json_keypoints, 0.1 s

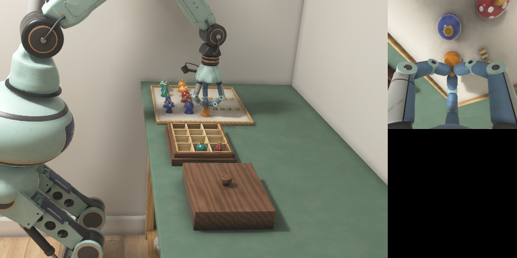R 490 110 44, 0 0 -100, 86 51 0, 7, tips 0 -12 132, 10 5 132, -10 6 132. Base. Camera 186 -1569 660, 14 91 -38, 99 -13 7
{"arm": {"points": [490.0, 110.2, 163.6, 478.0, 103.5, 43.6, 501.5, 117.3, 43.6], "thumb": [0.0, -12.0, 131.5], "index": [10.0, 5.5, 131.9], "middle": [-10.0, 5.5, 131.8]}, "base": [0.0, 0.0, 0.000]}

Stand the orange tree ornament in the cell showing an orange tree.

{"arm": {"points": [490.1, 110.2, 164.6, 481.2, 105.4, 44.6, 498.4, 115.5, 44.6], "thumb": [0.0, -6.6, 128.0], "index": [2.3, 0.9, 125.9], "middle": [-2.3, 0.9, 125.8]}, "base": [-0.2, 0.0, 0.000]}
